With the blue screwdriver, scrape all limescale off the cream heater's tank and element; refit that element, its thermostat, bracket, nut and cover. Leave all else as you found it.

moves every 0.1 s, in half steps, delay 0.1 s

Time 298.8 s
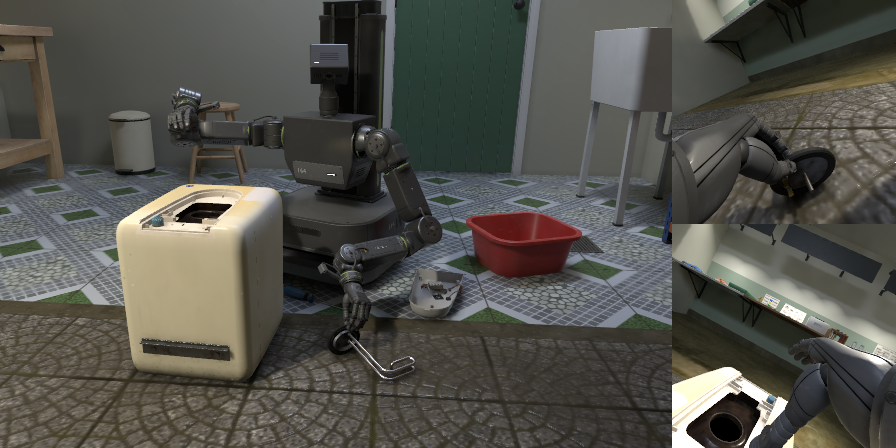C518 R412553600528577443494442419081t513479598i518599598m503600599r489600596l476597579e376565707 L513671566476587457445524580002t512467604i516453605m502453605r489452602l477457592e573634647

hold
hold
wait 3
Lt501485494i501510496m501505498r500501500
Lt500499500i500501500m500501500r500501500
Lt500501500i500499500m500499500r500499500l500499500
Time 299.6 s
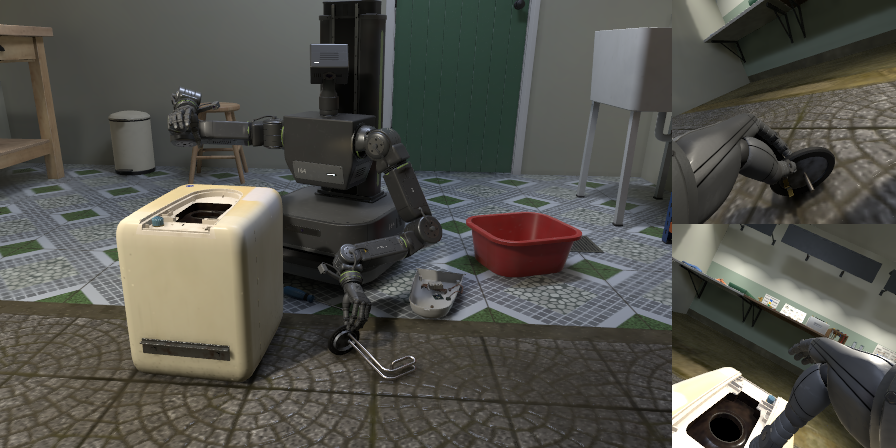C518 R412553600528577443494442419081t513479598i518599598m503600599r489600596l476597579e376565707 L513671566476587457444524580002t512467604i516453605m502453605r489452602l477457592e573634647

Lt500501500i499498500m500498500r500498500l500498500
Lt500501499i499498499m500497499r500497500l500497500
Lt500501500i499497500m500497500r500496500l500496500
Lt500508499i500492500m500493500r500492500l499489500
Lt501513499i501487500m500488500r500488500l500484500
Lt501515500i502486500m501486500l500484500
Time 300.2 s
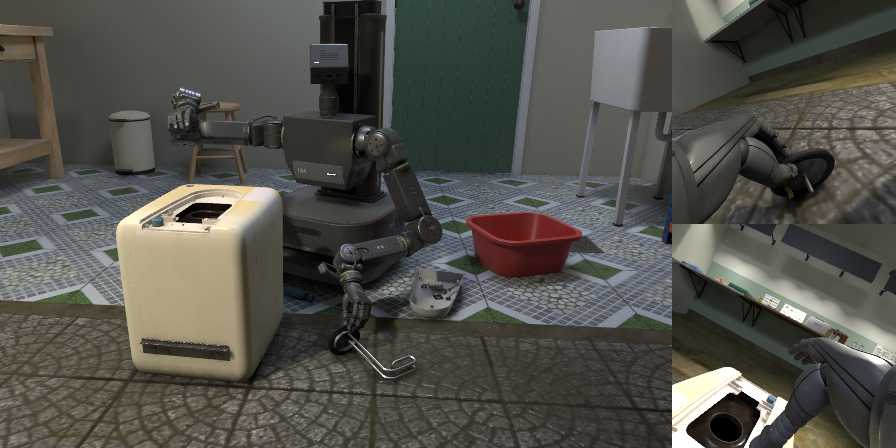C518 R412553600528577443494442419081t513479598i518599598m503600599r489600596l476597579e376565707 L513671566476587457444524580012t512472604i515448605m502448605r489447602l477452592e573634647

Lr500490500
Ll500491499
hold
hold
Ll500499500
